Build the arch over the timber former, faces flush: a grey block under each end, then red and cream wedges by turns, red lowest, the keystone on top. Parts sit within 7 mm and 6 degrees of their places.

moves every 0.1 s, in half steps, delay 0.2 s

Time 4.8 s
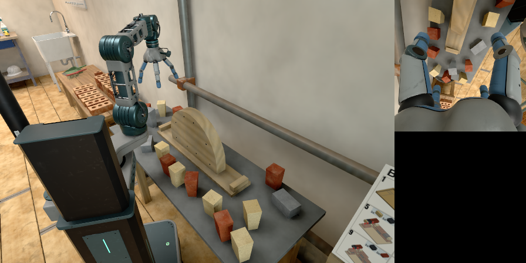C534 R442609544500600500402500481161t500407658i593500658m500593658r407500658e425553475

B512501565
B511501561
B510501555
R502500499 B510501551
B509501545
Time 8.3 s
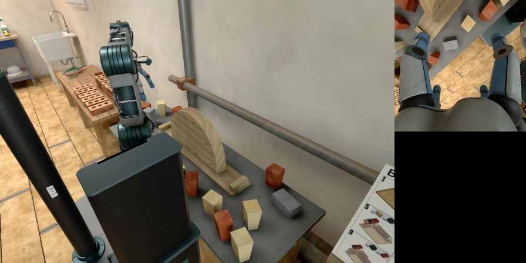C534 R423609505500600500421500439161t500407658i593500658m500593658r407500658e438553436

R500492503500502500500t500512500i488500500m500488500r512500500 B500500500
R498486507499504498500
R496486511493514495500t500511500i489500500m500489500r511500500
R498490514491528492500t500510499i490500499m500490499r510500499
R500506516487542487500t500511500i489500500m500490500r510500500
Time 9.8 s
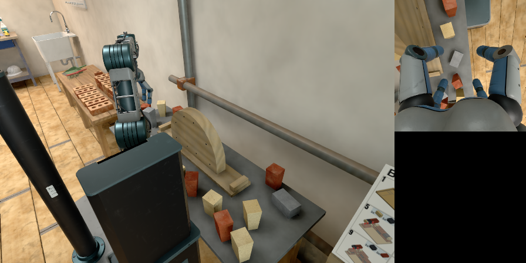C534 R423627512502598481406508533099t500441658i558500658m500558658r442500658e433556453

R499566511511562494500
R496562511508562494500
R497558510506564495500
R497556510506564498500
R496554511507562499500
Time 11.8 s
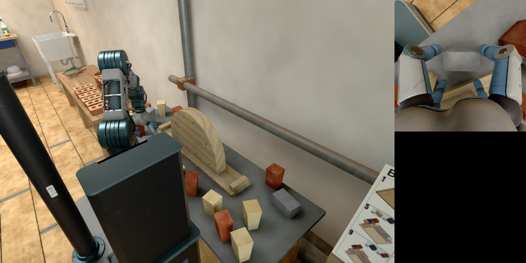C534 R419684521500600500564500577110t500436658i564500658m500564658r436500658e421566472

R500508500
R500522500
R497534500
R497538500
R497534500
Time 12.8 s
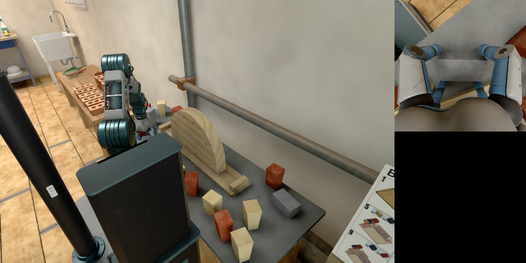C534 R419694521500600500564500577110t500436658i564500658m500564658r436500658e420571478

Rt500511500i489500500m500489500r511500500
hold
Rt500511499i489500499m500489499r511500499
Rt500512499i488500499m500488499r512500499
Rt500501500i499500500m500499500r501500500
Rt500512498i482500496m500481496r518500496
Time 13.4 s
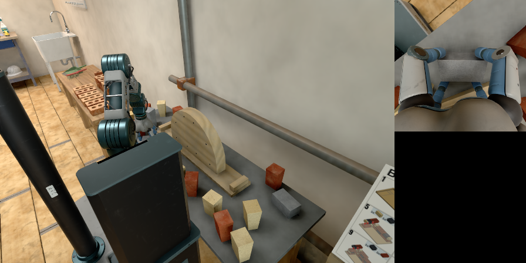C534 R419694521500600500564500577089t500446657i553500658m500554658r447500658e420571478

Rt500524493i465500488m500462488r536500488
Rt500533489i452500480m500450480r548500480
R501494502i454500481m500452480
R502484503
R508470514500494500500
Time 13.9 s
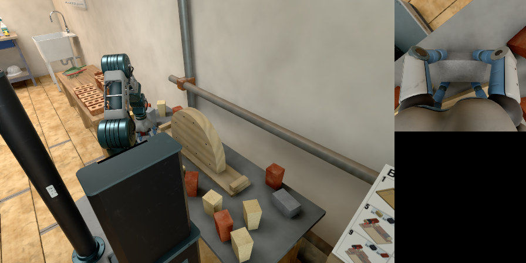C534 R419694521500600500564500577082t500450657i549500657m500550657r451500657e420571478

R519456528500486500500
R533442553500474497500
R549434579500460497500
R563438590499452498500
R579452588499454498500
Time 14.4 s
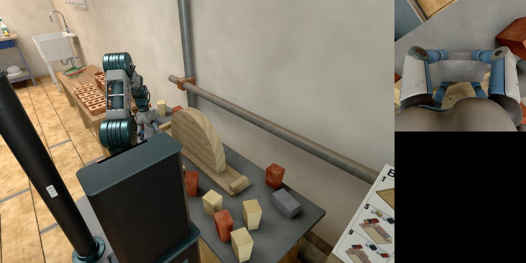C534 R424684529501600500552500585081t500450656i549500657m500550657r451500657e423570477

R591470574500458500500
R596488557502466503500
R585500537502476503500
R559504517
R527500505503496500500
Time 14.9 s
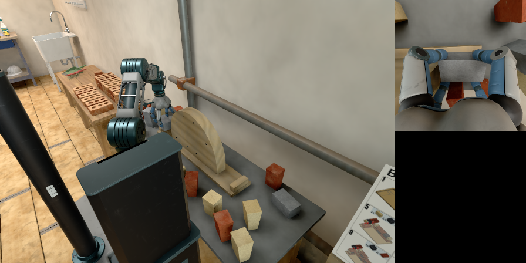C534 R448677549500600499516501599081t500450656i549500657m500550657r451500657e439580486

hold
hold
hold
R502502493
R504510489500500503500
R504524492
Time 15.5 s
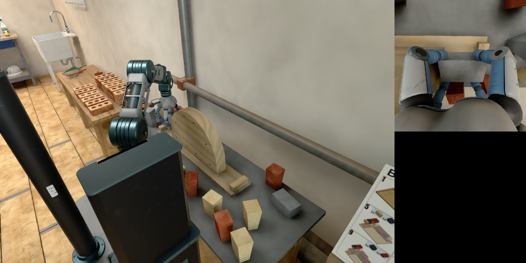C534 R452677550500600500514500599081t500450656i549500657m500550657r451500657e441581486

R503536498500500500500
R499542498
R497538500
R499528498
R500516500
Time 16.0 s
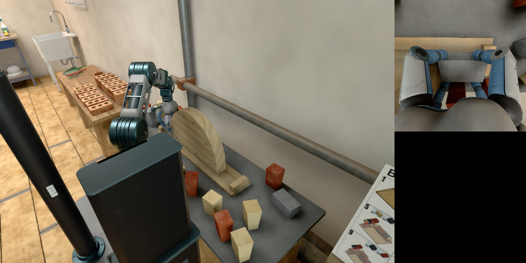C534 R452685549499600499514501599081t500450656i549500657m500550657r451500657e442583488

R500506500
R500504500
hold
hold
R500506500t500516496i476500493m500475493r524500493
R498504501t500499500i501500500m500499500r501500500
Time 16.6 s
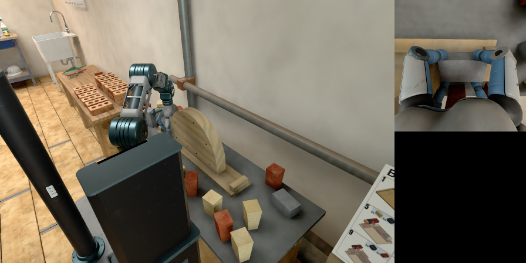C534 R452689549500600500514500599082t500450656i549500657m500551657r450500657e442585489

R498500504t500498500i502500500m500502500r498500500
R496492508t500496500i504500500m500504500r496500500
R492470516498504501500t500491500i511500500m500510500r489500500
R495446519500510500500t500486500i515500500m500514500r485500500
R507422515500522500500t500489501i515500500m500511500r488500500
R526408507498534501500t500496500i507500500m500505500r495500500
R548402496498544501500t500501500i501500500
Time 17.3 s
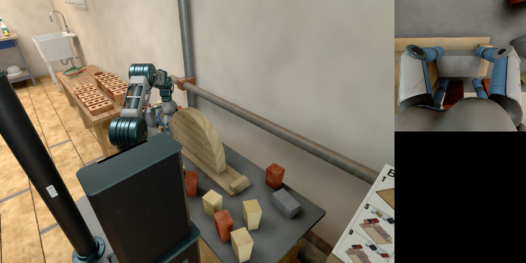C534 R451683552500600500517501599102t500439657i560500657m500560657r440500657e441585489

R562404482500550500500i498500500
R571410470500554500500
R576416461498556501500i498500500
R581424454498558501500
R582430449498558501500
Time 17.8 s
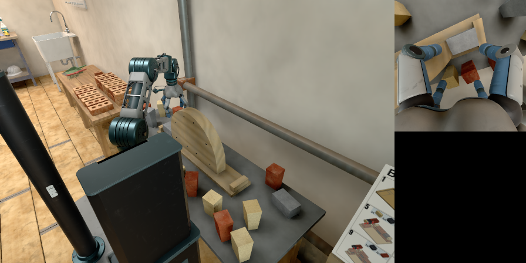C534 R465657548499600500559500581111t500436657i566500657m500565657r435500657e448575480

R578436441497556500500
R579442436497556500500
R580450430498556501500
R580456424498556501500
R581464419497556500500
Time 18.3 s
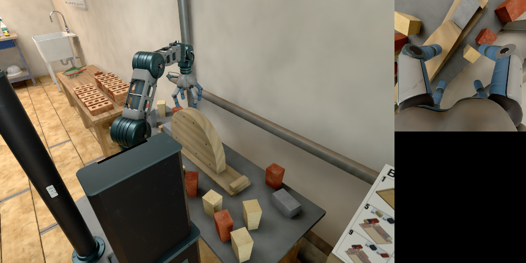C534 R484641535499600500589501545111t500436657i565500657m500565657r435500657e454569471

R580470417497556500500
R579480413497554500500
R580490407497554500500
R577500404498554501500
R574510404498552501500e534490459
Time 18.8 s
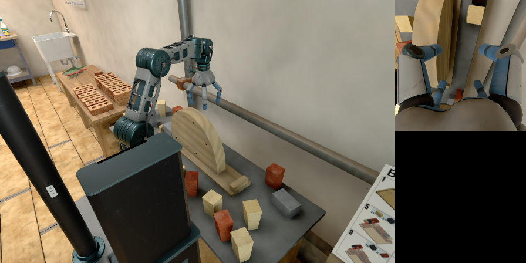C534 R506632514498600500600502495111t500436657i565500657m500565657r435500657e461563459

R574518404496550501500
R573526402496550501500
R570530402498550501500
R570534402500550500500
R569540400497548500500
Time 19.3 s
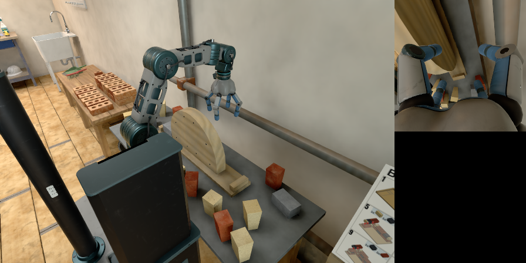C534 R528636486496600499584502446111t500436657i565500657m500565657r435500657e471562447

R566542403497548500500
R563542402499548498500
R564542399499548498500
R564542399499548498500
R565542401499550498500
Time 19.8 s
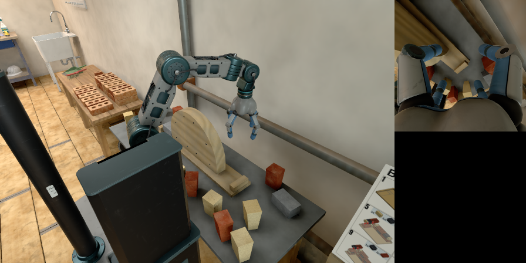C534 R546647460496600500552502414111t500436657i565500657m500565657r435500657e483564439

R564542399499550498500
R561542399499550496500
R559546400499550496500
R559550403499548496500
R560560408498546497500
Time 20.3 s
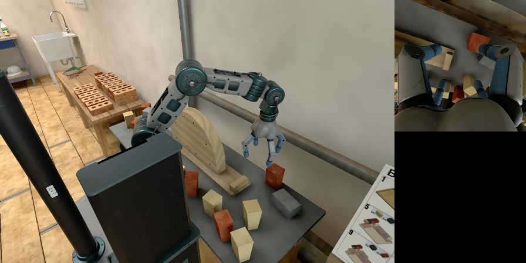C534 R563658434497600501508501400111t500436657i565500657m500565657r435500657e498571427

R555570414498542497500
R545580431499532496500
R535584450499520496500
R522568473499510498500
R513544490499504498500
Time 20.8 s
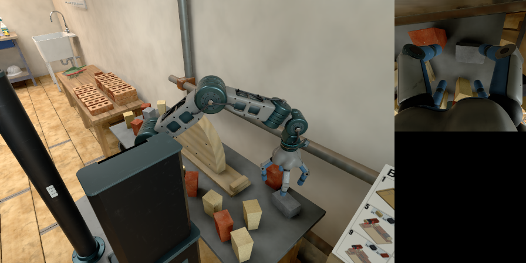C534 R576674413499600500474500404111t500436657i565500657m500565657r435500657e510580418

R504520499
hold
R498500501
R500500500
hold
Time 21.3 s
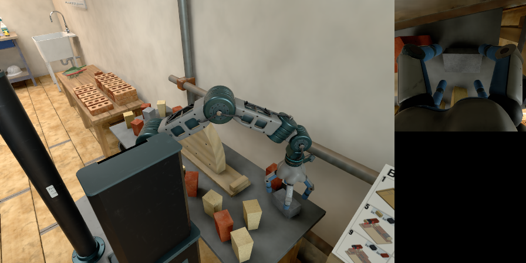C534 R579684409500600500469500405111t500436657i565500657m500565657r435500657e515587416

R500508500
R500522497
R500532497500502500500
R500536497
R500532500
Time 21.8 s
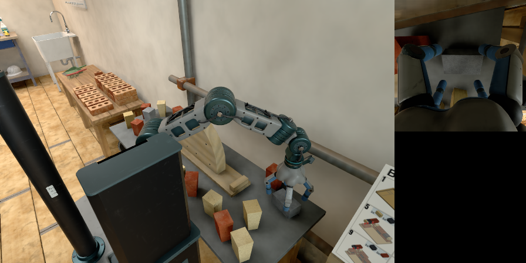C534 R579687409500600500469500405111t500436657i565500657m500565657r435500657e516588415

R498524501
R500514500
hold
R500500500
hold
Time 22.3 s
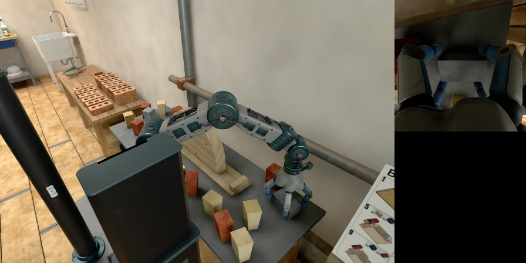C534 R579694409500600500468500405111t500436657i565500657m500565657r435500657e518591415

hold
Rt500507500i493500500m500494500r507500500
Rt500513500i487500500m500487500r513500500
Rt500513500i487500500r513500500
Rt500512500i488500500m500488500r512500500
Rt500502500i489500500m500488500r511500500
Rt500511498i484500497m500483497r517500497
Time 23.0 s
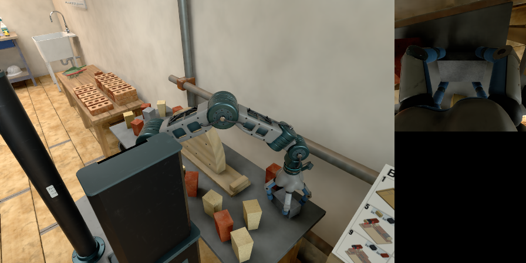C534 R579694409500600500468500405088t500447657i553500657m500554657r446500657e518591415

Rt500523494i466500490m500465490r535500490
Rt500534489i452500480m500452480r548500480
R500498500t500532489
R499490498
R493478498
R479452493503500500500t500531490
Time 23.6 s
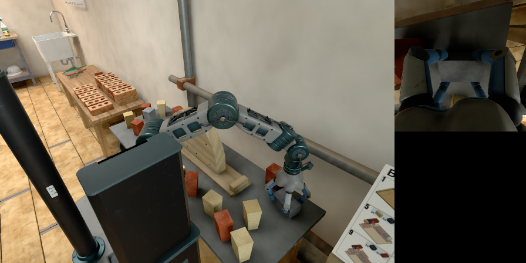C534 R579694409500600500468500405081t500451656i549500657m500550657r450500657e518591415

R460432491504498499500
R442428497504496499500
R427440517503494500500
R420460547501492502500
R414478575500492503500
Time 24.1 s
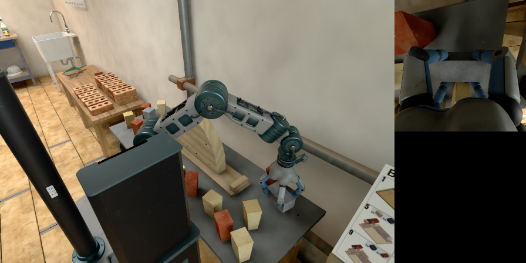C534 R570681408500600502470502405080t500451656i549500657m500550657r450500657e509581415

R410488593497490502500
R408492597496488501500
R407494598497488500500
R407494596498488501500
R412496589498490501500
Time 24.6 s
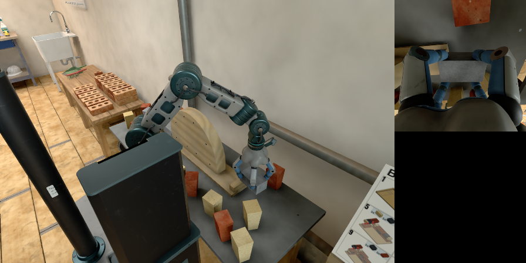C534 R546677429500600501479501402080t500451656i549500657m500550657r450500657e490570427

R422496576498492501500
R445496553
R469496529500498500500
R489496511
R497496502
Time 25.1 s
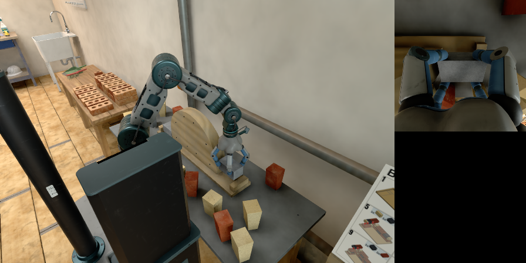C534 R527677448500600500485500401080t500451656i549500657m500550657r450500657e474565438

hold
hold
R498502501
R495510504
R495524504
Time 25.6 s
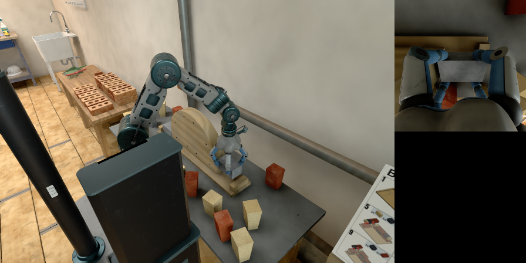C534 R526678449500600500486500401080t500451656i549500657m500550657r450500657e473565439

R498536501
R500542500
R502538499
R500528500
R500516500
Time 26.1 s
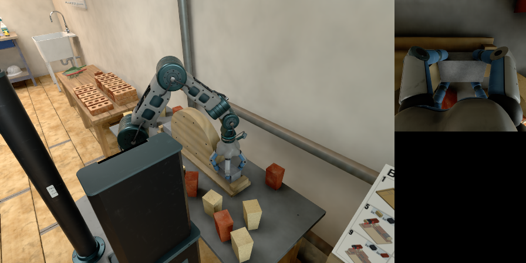C534 R526687449500600500486500401080t500451656i549500657m500550657r450500657e478569440

R500506500t500530490i454499480r546499480
Ri455499480r546499480
Ri454499480r546499480
Ri455499480r546499480
Ri455499480r546499480
R499506498t500516496i475499493m500475493r525499493
R499504498t500500501i500500501m500501500r500500501
R500500497t500498500i502500500m500502500r498500500
R503494495t500496500i504500500m500504500r496500500
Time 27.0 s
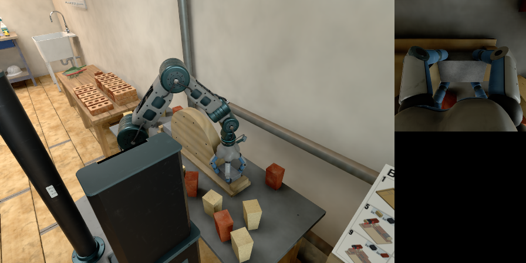C534 R526689449500600500486500401082t500450656i550500657m500551657r450500657e480570441

R510476490500494500500t500490500i511500500m500510500r490500500
R520452484500486500500t500485501i515500500m500514500r486500500
R528444481498470501500t500489501i512500500m500514500r489500500
R534450479498452504500t500496500i506500500m500507500r495500500
R535462483497440505500i501500500m500501500
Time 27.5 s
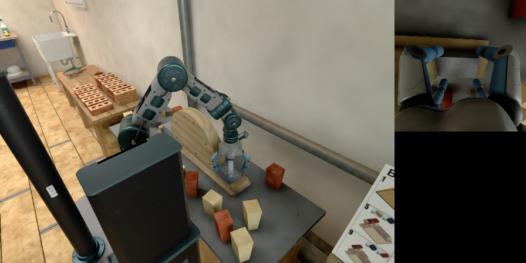C534 R529683447500600500493500400107t500437657i562500658m500563658r438500658e478568439

R532476485497434505500t500501500m500498500
R525488490497434505500
R521494491495434504500m500498500
R519496492495434504500
R517496492495434504500
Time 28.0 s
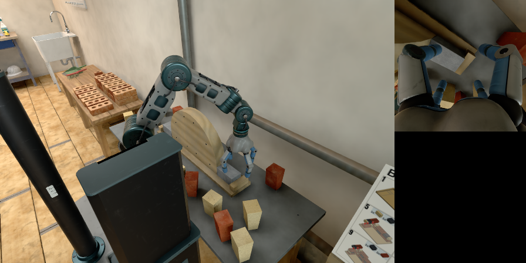C534 R537675443497600496547498412112t500435657i565500658m500566657r435500658e481567437

R517498492494434502500
R515498493492434503500
R513496495492434503500
R514496492493434501500
R513496490493434501500
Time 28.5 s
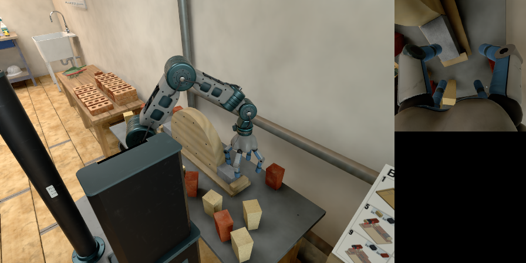C534 R542674441499599489592496461111t500435657i565500658m500565657r435500658e485567439

R511496491492434499500
R511498491492434499500
R513498490493434498500
R514496489492434496500
R515496490492434496500
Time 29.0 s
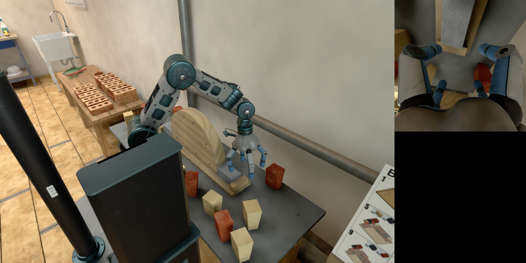C534 R545674438507599484599495515111t500435657i565500658m500565657r435500658e484566439

R515496493492434496500
R517498492491434495500
R517498489492434493500
R517498489492434493500
R519496488493434491500
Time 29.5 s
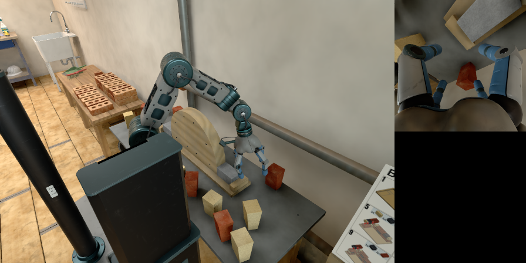C534 R550673436522597486568495573111t500435657i565500658m500565657r435500658e482563436

R517496489493434488500
R516496488495436487500
R514498489495436487500e503486465
R514500489496436485500e506488459
R516500488499438486500
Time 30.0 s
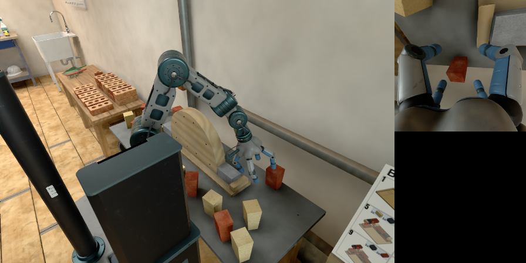C534 R555672433536593497520496598111t500435657i565500658m500565657r435500658e480561432

R514498489500438484500
R516498488502438483500
R516500485505442483500
R516500482506444485500
R515500483506454488500
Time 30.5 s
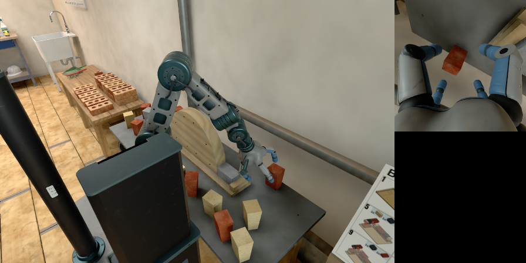C534 R559672431545587519463499593111t500435657i565500658m500565657r435500658e484559420

R515500486504470492500
R510502490503484495500
hold
hold
hold
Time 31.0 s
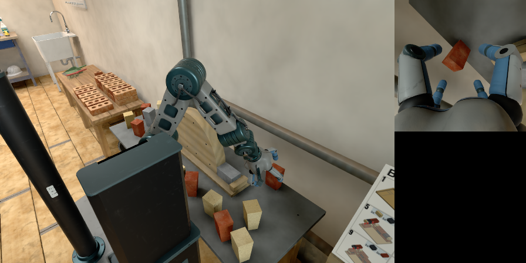C534 R562672428544583535437500578111t500435657i565500658m500565657r435500658e492561408

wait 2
Rt500498500i503500500m500501500r497500500
Rt500491502i513500500m500508502r487500500
Rt500481502i538500494m500519502r461500494
Rt500479501i549500485m500525500r450500485
Rt500481498i543500482m500521498r457500482
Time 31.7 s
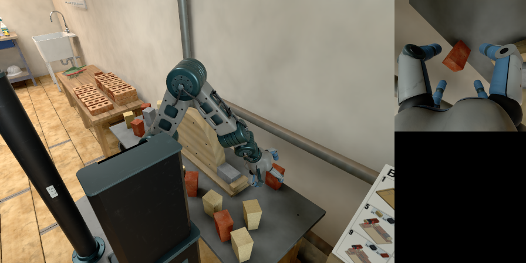C534 R562672428544583535437500578115t500432658i568500658m500567658r432500658e492561408

Ri527500484r473500484
hold
hold
hold
Rt500512500i501500499m500488500
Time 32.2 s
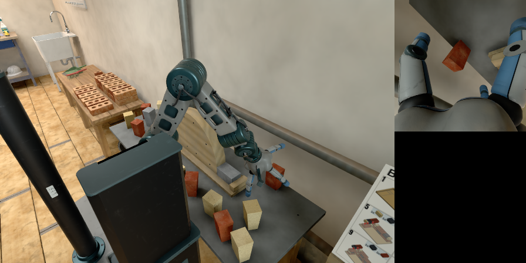C534 R562672428544583535437500578161t500407658i622500640m500593657r377500639e492561408

R503500500
R504500502t500511500m500488500
R505500503t500511500m500489500
R512498506500496500500t500511500m500489500
R521500511500492500500t500511500m500489500
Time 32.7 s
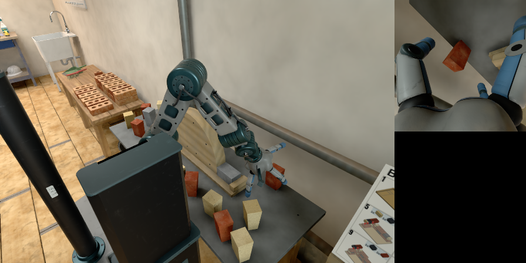C534 R563672428544583535437500578142t500420658i624500638m500580658r376500638e493561408

R528520516t500511500m500489500
R527544522t500511500m500489500
R527556525t500511500m500489500
R528554523t500510500m500489500
R523542520t500505500m500496500
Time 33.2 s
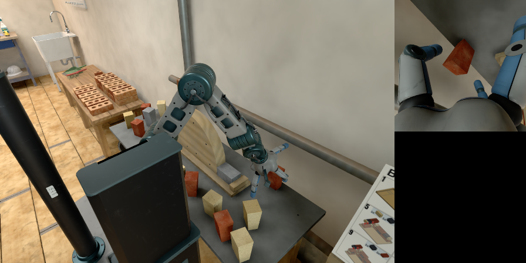C534 R570679433542583537434500575104t500440658i624500638m500563658r376500638e502567408

R514528515t500504500m500495500
R507514505t500503499m500496499
Rt500511498i499500502m500484498r502500502
R500500500t500504499i500500501m500494499r501500500
Rt500497500m500501500
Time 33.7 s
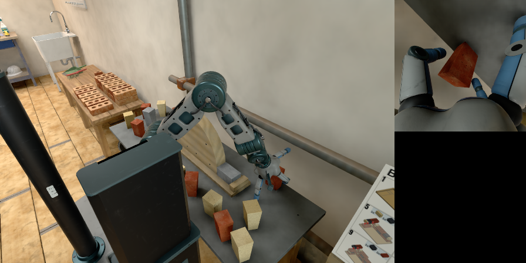C534 R573686436542583537434500575089t500447657i624500638m500555657r376500638e508572409

Rt500494501i501500499r499500499
hold
hold
Rt500512500m500488500
Rm500488500
Rt500512500m500488500
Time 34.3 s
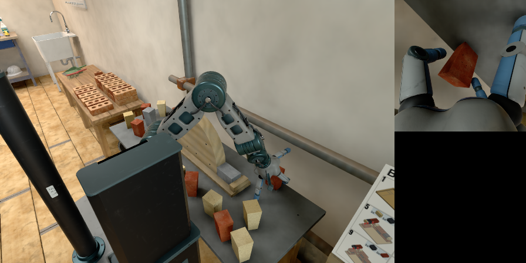C534 R573686436542583537434500576088t500447657i624500638m500553657r376500638e508572410

Rt500512500m500488500
Rt500505500m500495500
Rt500508498i498500501m500487497r501500501
Rt500519492i496500504m500471487r504500503
Rt500529485i493500506m500456475r507500506
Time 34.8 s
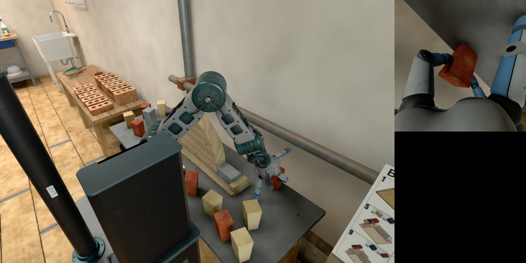C534 R573686436542583537434500576056t500463658i624500638m500538658r376500638e508572410

R500496500498500501500t500530485i493500505m500456474r507500506
R499488498i493500505m500455474r507500505
R493476501497508505500i493500505r507500505
R486462501492520516500i493500505r507500505
R477458506487532525500i493500505r507500505
